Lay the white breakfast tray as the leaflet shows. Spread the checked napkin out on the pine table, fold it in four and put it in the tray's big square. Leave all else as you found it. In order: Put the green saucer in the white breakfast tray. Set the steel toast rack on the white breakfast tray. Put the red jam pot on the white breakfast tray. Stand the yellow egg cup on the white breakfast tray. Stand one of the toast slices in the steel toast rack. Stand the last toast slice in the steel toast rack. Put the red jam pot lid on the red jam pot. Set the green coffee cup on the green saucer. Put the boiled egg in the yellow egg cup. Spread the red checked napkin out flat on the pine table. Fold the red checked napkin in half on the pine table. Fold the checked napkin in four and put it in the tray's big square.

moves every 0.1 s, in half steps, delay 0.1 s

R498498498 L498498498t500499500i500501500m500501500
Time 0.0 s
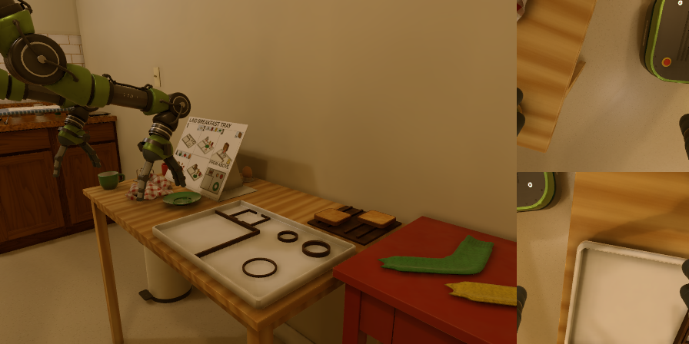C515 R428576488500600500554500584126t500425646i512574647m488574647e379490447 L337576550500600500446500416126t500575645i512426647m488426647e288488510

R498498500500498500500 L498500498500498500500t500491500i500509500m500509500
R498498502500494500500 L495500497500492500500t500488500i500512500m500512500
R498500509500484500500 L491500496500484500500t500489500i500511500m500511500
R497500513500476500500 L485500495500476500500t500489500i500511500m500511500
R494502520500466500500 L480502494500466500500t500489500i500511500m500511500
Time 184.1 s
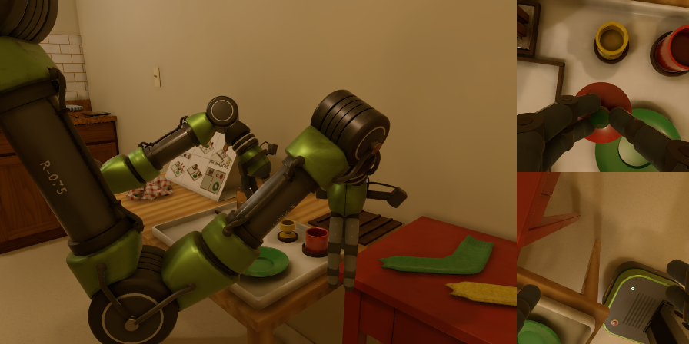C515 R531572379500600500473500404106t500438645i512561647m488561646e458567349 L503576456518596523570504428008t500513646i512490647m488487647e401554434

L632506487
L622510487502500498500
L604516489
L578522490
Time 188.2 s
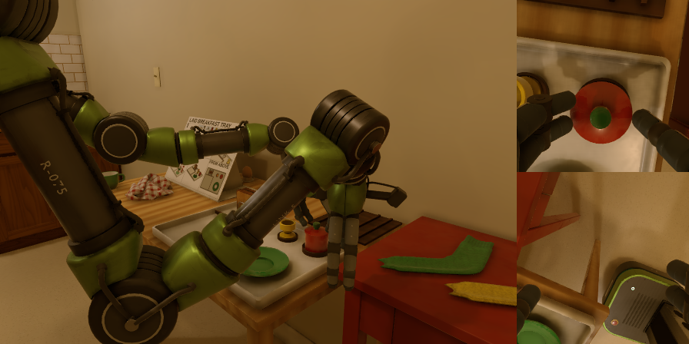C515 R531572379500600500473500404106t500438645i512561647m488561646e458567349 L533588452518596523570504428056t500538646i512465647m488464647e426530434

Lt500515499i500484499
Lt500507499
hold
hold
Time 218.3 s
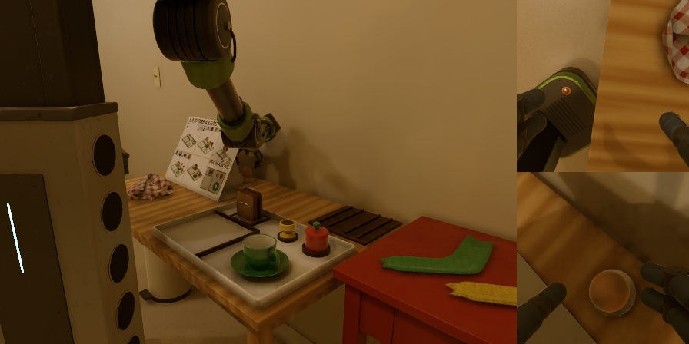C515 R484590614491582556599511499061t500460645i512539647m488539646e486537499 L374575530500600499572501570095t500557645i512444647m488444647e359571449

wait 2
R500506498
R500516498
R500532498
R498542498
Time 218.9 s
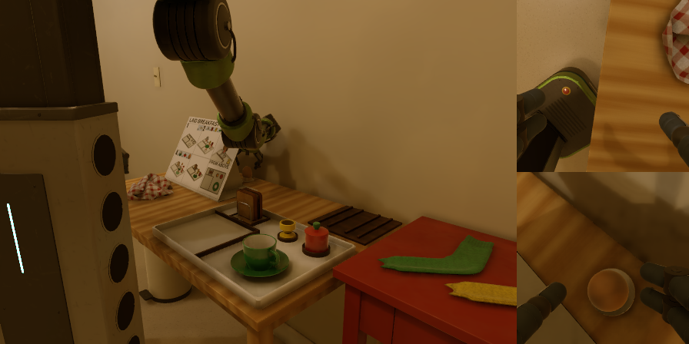C515 R485591614491582556599511499061t500460645i512539647m488539646e486537499 L374575530500600499572501570095t500557645i512444647m488444647e359571449

R498542498
R498536498
R499520496
hold
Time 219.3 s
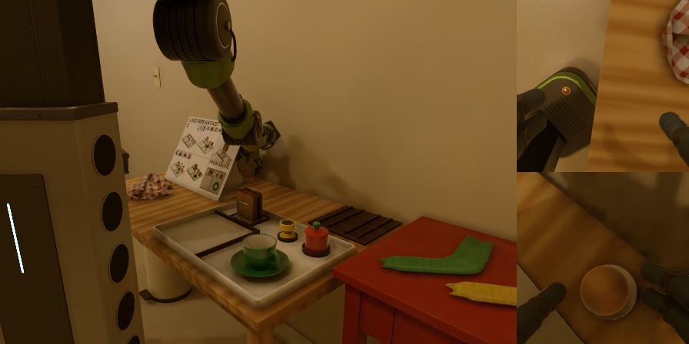C515 R485598614491582556599511499061t500460645i512539647m488539646e486535501 L374575530500600499572501570095t500557645i512444647m488444647e359571449

R499502496
hold
hold
hold
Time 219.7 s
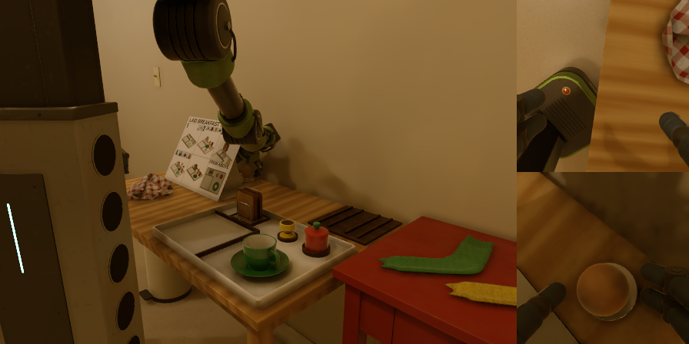C515 R485599614491582556599511499061t500460645i512539647m488539646e487535501 L374575530500600499572501570095t500557645i512444647m488444647e359571449

Rt500505500i500495500m500495500
R500496498502500500500
Rt500505500i500495500m500495500
Rt500505500i500495500m500495500
Rt500505500i500495500m500495500
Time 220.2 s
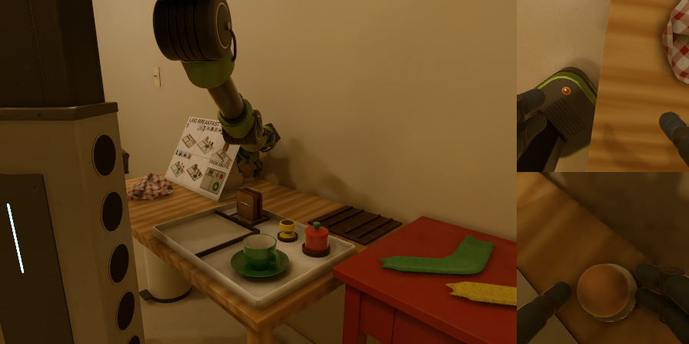C515 R485599614491582556599511499052t500465645i512534647m488534646e486535501 L374575530500600499572501570095t500557645i512444647m488444647e359571449

Rt500505500i500495500m500495500
Rt500505500i500494500m500495500
Rt500505500i500494500m500495500
Rt500505500i500494500m500495500
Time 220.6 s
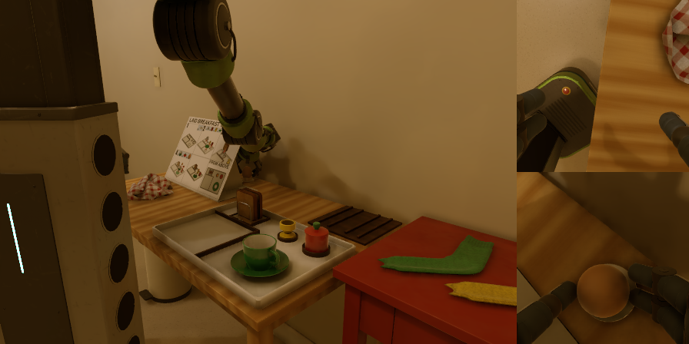C515 R485599614491582557599511499040t500471646i512528647m488529647e486535501 L374575530500600499572501570095t500557645i512444647m488444647e359571449

Rt500499500i500494500m500501500
Rt500499500i500494500m500501500
Rt500504499i500498499m500497499
Rt500509498i500497499m500494499
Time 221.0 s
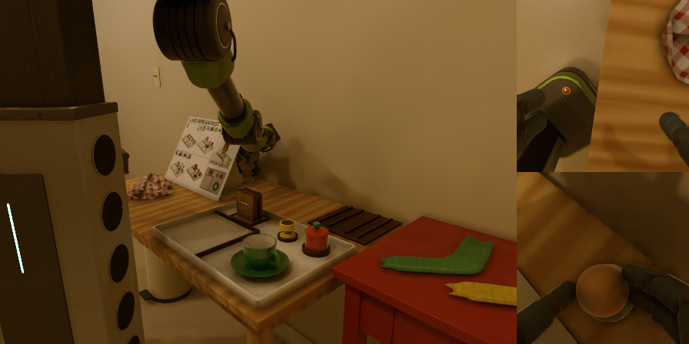C515 R485599614491582557599511499039t500470646i512524647m488529647e486535501 L374575530500600499572501570095t500557645i512444647m488444647e359571449

Rt500507498i500499499m500496499
Rt500505499
R502494498i500497499
R502486498t500505499i500496499m500495499
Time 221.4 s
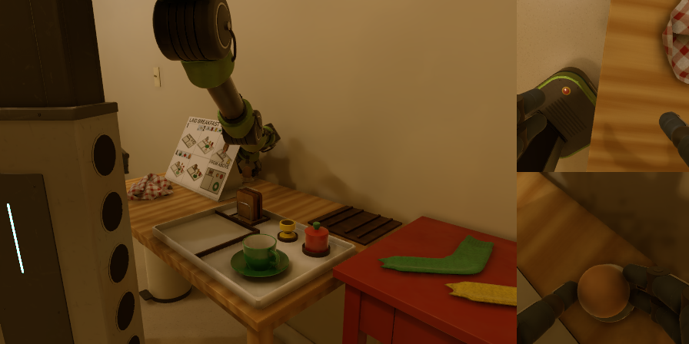C515 R485599614491582557599511499037t500473645i512525647m488528647e486535501 L374575530500600499572501570095t500557645i512444647m488444647e359571449

R501474496
R504466489
R512458479
R525458462t500506499
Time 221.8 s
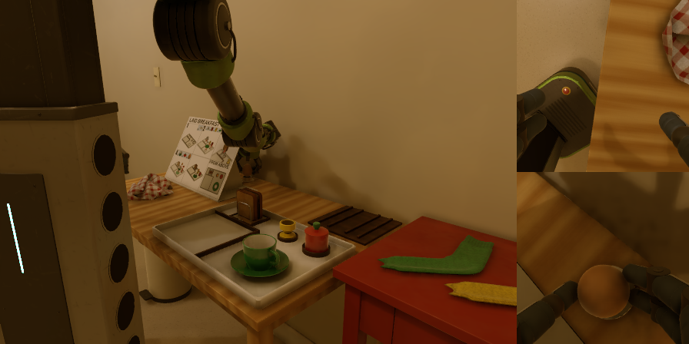C515 R485596614492582557599511499037t500473645i512525647m488528647e486536500 L374575530500600499572501570095t500557645i512444647m488444647e359571449

R541462441i500495499m500494499
R555470419t500507499
R566474403m500493499
R574476391500502500500
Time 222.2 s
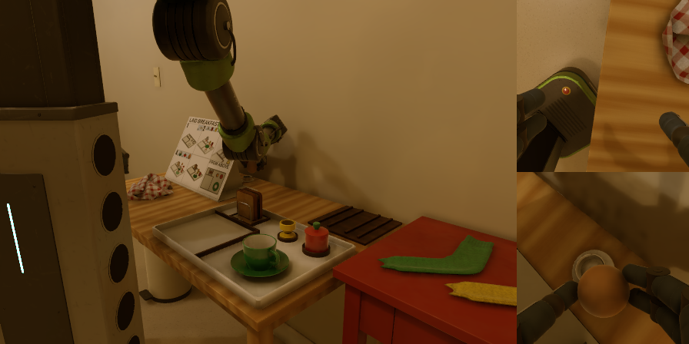C515 R492590605492582557599511499036t500473646i512525647m488528647e487545492 L374575530500600499572501570095t500557645i512444647m488444647e359571449

R576474384500506500500
R574470381500514500500
R569464380500522500500
R563458379500530500500
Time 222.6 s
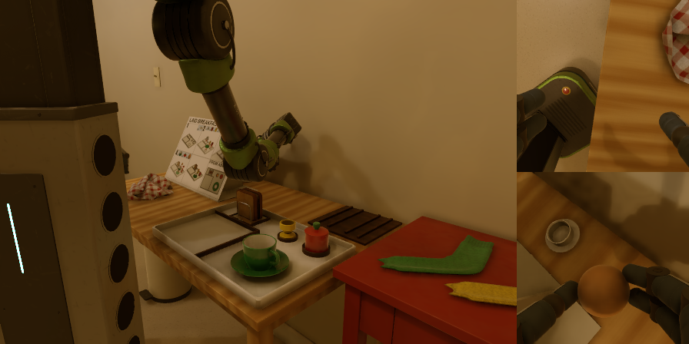C515 R503586586494582557599511494036t500473646i512525647m488528647e489555477 L374575530500600499572501570095t500557645i512444647m488444647e359571449

R559452380500536500500
R556446383498542500500
R552442385498546500500
R549438390500548500500
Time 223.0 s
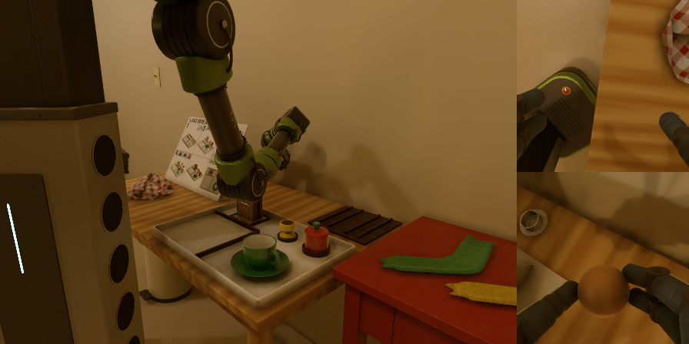C515 R513579567505582557596511475036t500473646i512525647m488528647e487563462 L374575530500600499572501570095t500557645i512444647m488444647e359571449

R546436393500550500500
R543436399500548500500
R538442407500544500500
R530452425500536500500
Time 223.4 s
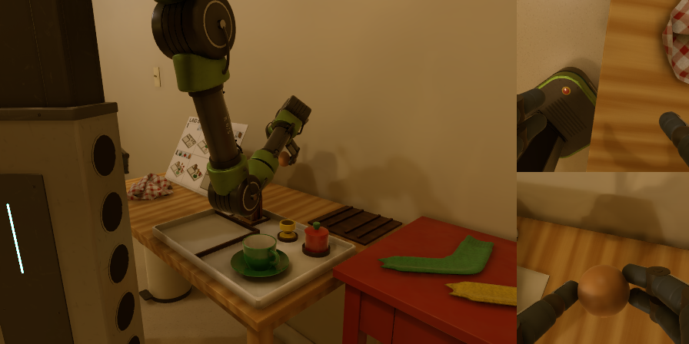C515 R521569551520582554586511451036t500473646i512525647m488528647e483567451 L374575530500600499572501570095t500557645i512444647m488444647e359571449

R523464442500526500500
R513476463500518500500
R508486480
hold
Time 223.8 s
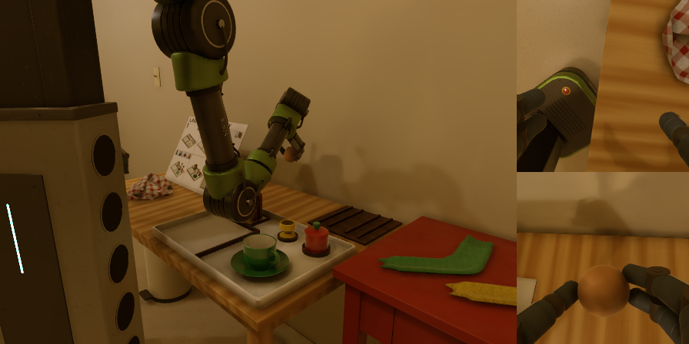C515 R524563542527582550578512438036t500473646i512524647m488528647e481569446 L374575530500600499572501570095t500557645i512444647m488444647e359571449

hold
hold
hold
B500502498
B500508494
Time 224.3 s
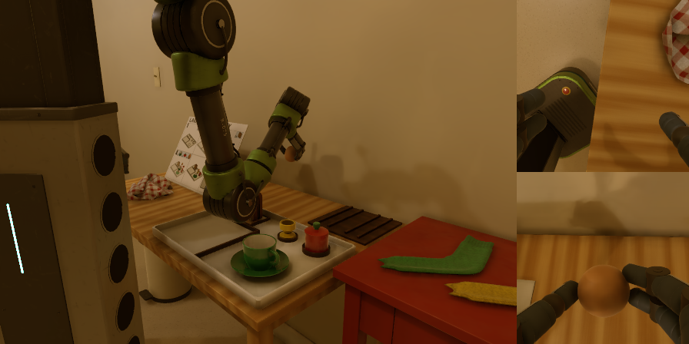C515 R525563541528582550577512437036t500473646i512524647m488528647e481569445 L374575530500600499572501570095t500557645i512444647m488444647e359571449

B501516486
B502525479
B503534471
B503542465
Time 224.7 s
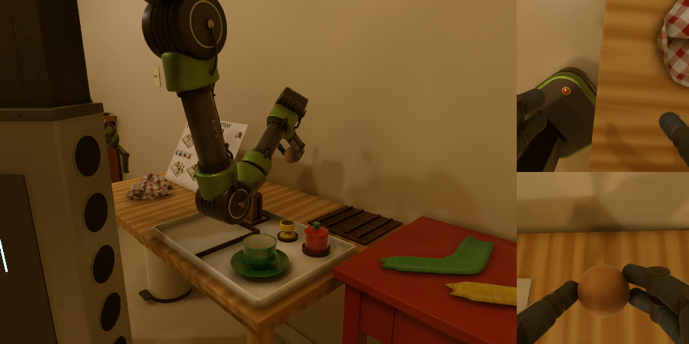C515 R523563537530582548574512434036t500473646i512524647m488528647e476569444 L372575533500600499575501566095t500557645i512444647m488444647e354571452

B504549459
B505555454
B506561449
L498500500 B506565445
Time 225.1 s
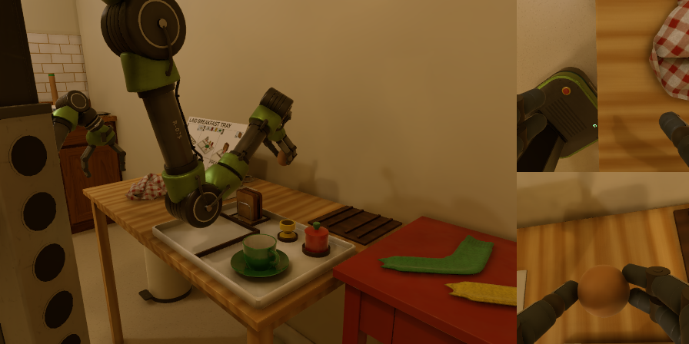C515 R517563527536582544566512425036t500473646i512524647m488528647e460569441 L366575541500600499583501556095t500557645i512444647m488444647e340571462

B507569442
B508571439
R498498498 B508572438
B508572438
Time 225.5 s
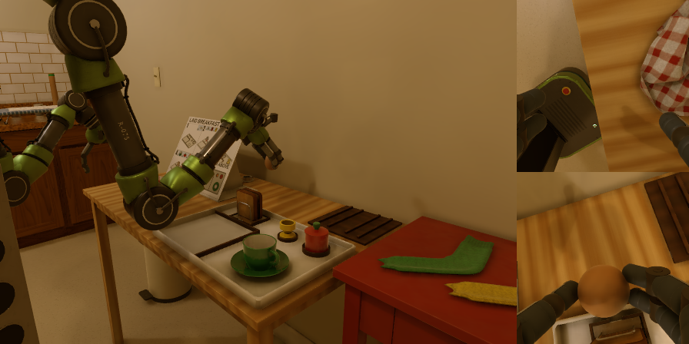C515 R507563516542582539554512416036t500473646i512524647m488528647e436569439 L360575553500600499590501544095t500557645i512444647m488444647e321571481

B508572439
B507570441
B507567443
B506562447
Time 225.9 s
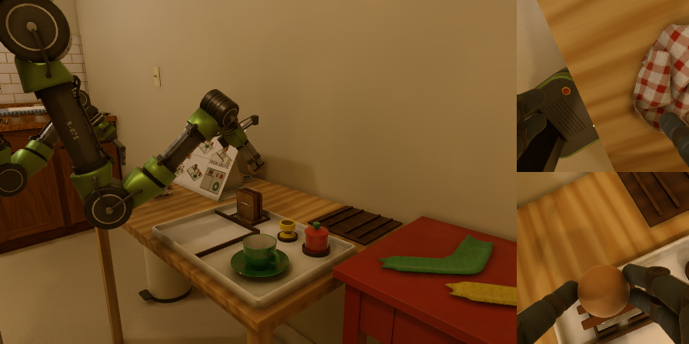C515 R492563503549582529536511407036t500473646i512524647m488528647e410569442 L356575569500600499597501525095t500557645i512444647m488444647e305571503

B506558451
B504552456
B504545462
B503537468
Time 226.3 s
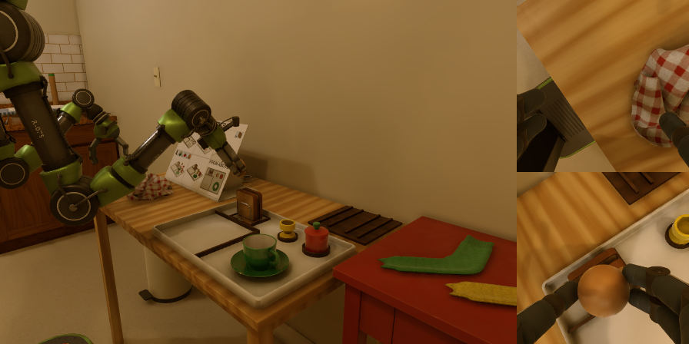C515 R481563497553582522523511403036t500473646i512524647m488528647e390569447 L355575581500600499599501511095t500557645i512444647m488444647e295571523

B502529475
B501521482
B501512490
hold
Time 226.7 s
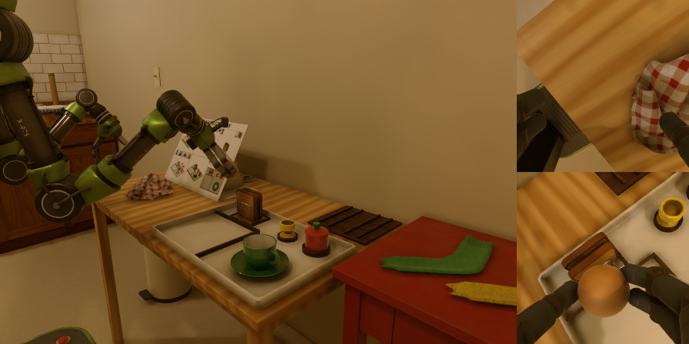C515 R475563494554582519516511402036t500473646i512524647m488528647e380569451 L355575586500600499600500504095t500557645i512444647m488444647e291571534

hold
hold
hold
hold
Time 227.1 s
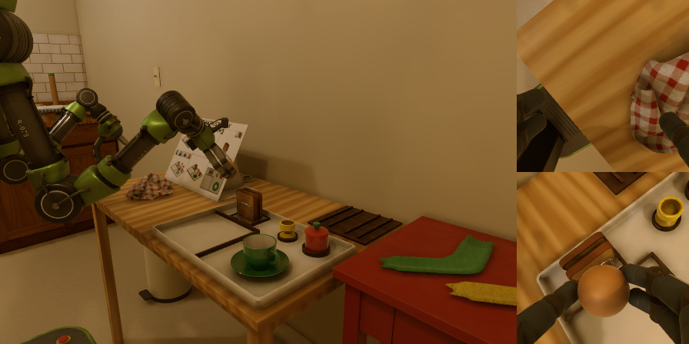C515 R475563493554582519516512402036t500473646i512524647m488528647e379569451 L355575586499600499600501504095t500557645i512444647m488444647e290571535

hold
R507502494
R518506488500502500500
R538514478
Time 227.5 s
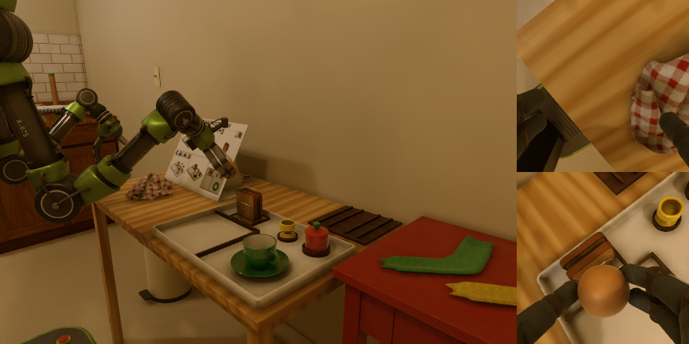C515 R476563493554582518516511402036t500473646i512524647m488528647e379569452 L355575586500600499600501504095t500557645i512444647m488444647e290571535

R557522468500504500500
R577530458500506500500
R592534451500508500500
R599538445500508498500
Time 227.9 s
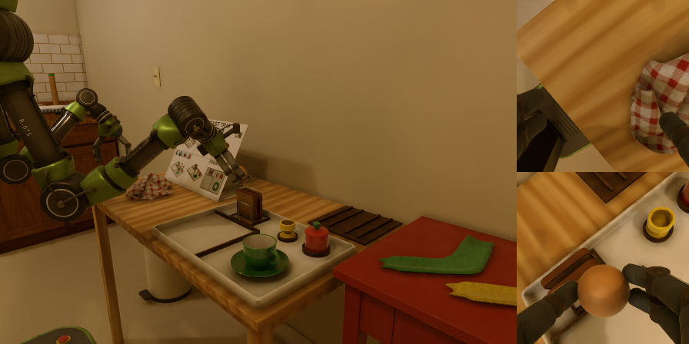C515 R485567488554582517514512402036t500473646i512524647m488528647e383568451 L355575586500600499600501504095t500557645i512444647m488444647e290571535

R603540442500508498500
R603540442500508498500
R599540445500508500500
R590540451500508500500
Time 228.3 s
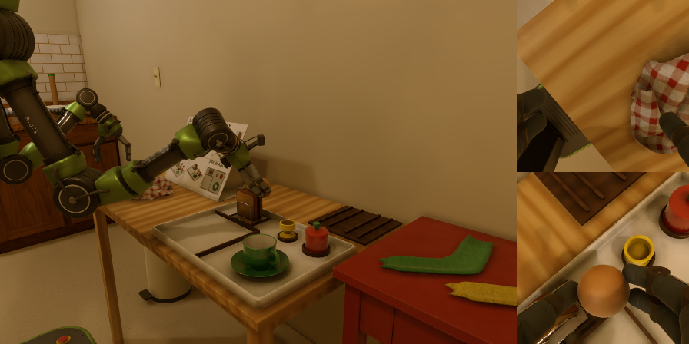C515 R502574479555582515510511401036t500473646i512524647m488528647e392565449 L355575586500600499600501504095t500557645i512444647m488444647e290571535

R575542458
R555542468500506498500
R536538478
R518530488
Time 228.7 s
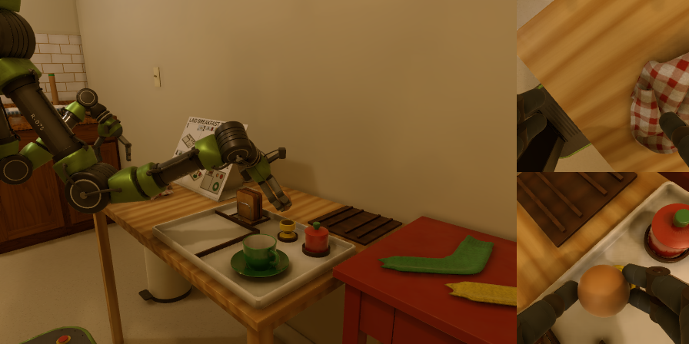C515 R514581473555582513506512401036t500473646i512524647m488528647e401561447 L355575586499600499600501504095t500557645i512444647m488444647e290571535

R507520494
R500512498
hold
hold
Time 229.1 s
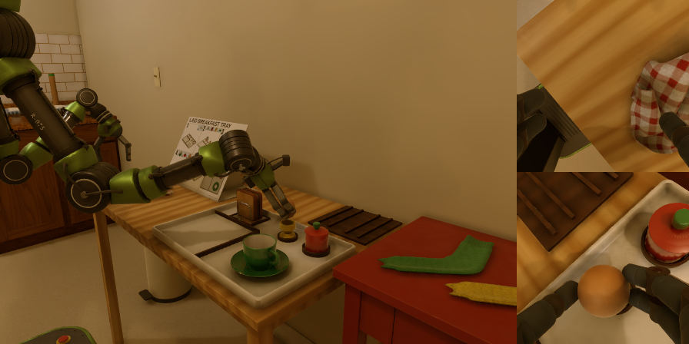C515 R516585471556582513506511401036t500473646i512524647m488528647e401561447 L355575586499600499600501504095t500557645i512444647m488444647e290571535

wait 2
R498498498
R500500498
R501504496
R502506498
R500508498
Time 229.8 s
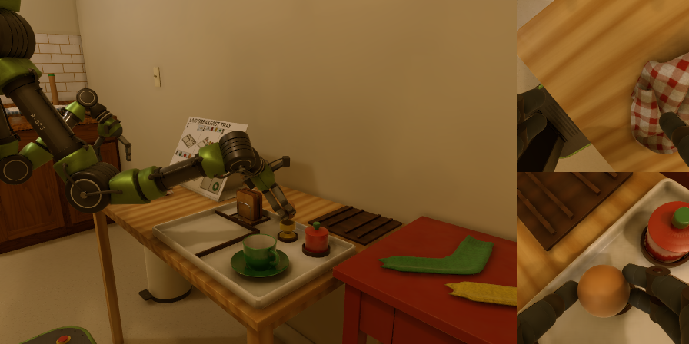C515 R516585471556582513506511401036t500473646i512524647m488528647e401561447 L355575586499600499600501504095t500557645i512444647m488444647e290571535

R500510498
R498512498
R498512498
R496512501
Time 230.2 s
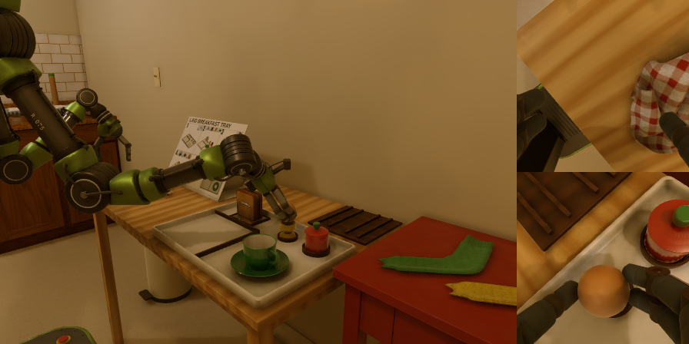C515 R516587471556582513506511401036t500473646i512524647m488528647e401561447 L355575586499600499600501504095t500557645i512444647m488444647e290571535

R498510500
R498510500
R498510500
R498508500
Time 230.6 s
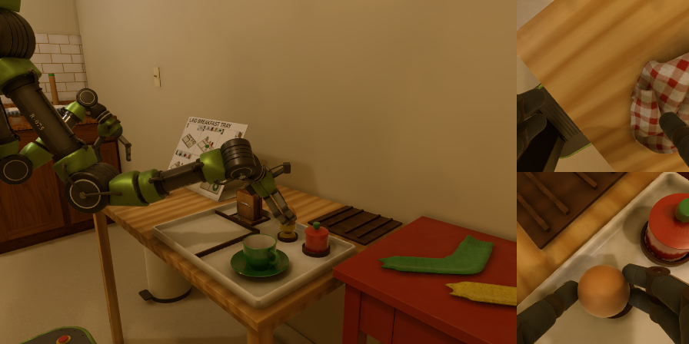C515 R516589471556582513506511401036t500473646i512524647m488528647e401561447 L355575586499600499600501504095t500557645i512444647m488444647e290571535

hold
R498496498
hold
hold
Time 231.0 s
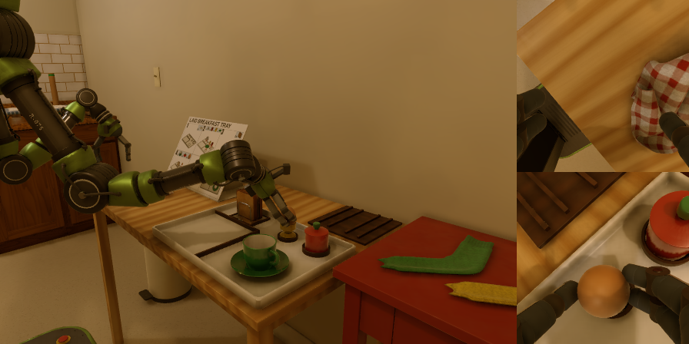C515 R516590471556582513506511401036t500473646i512524647m488528647e401561447 L355575586500600499600501504095t500557645i512444647m488444647e290571535

hold
hold
R498498500
Rt500504499i500497499m500496499
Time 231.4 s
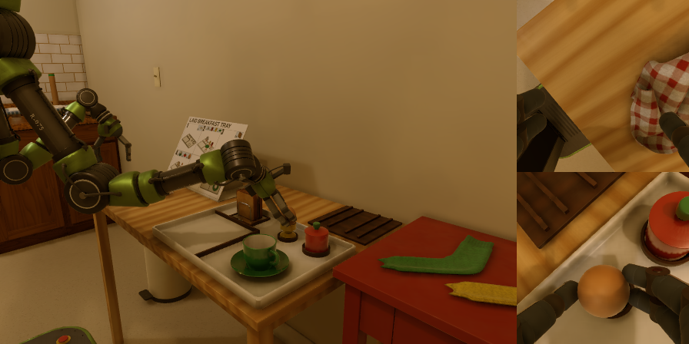C515 R516590471556582513506511401036t500473646i512524647m488528647e401561447 L355575586499600499600501504095t500557645i512444647m488444647e290571535

Rt500501500i500499500m500499500
Rt500499500i500501500m500501500
Rt500498500i500503500m500503500
Rt500496500i500504500m500504500
